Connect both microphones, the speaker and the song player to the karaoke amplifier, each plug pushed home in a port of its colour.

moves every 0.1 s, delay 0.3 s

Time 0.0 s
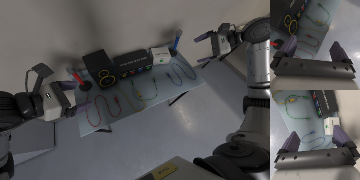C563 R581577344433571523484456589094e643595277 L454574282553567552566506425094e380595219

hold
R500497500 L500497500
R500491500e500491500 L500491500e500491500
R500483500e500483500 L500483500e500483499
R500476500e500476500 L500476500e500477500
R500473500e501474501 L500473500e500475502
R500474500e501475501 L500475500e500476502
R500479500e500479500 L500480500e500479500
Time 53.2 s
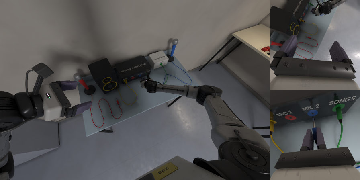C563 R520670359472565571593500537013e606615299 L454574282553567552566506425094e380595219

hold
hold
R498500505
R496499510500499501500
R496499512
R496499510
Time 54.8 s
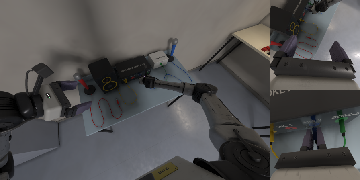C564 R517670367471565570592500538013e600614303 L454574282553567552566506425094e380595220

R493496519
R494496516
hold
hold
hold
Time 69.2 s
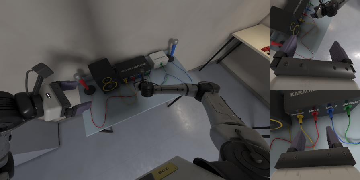C563 R508649342471566570592500538060e603612303 L454574282553567552566506425094e380595219

done
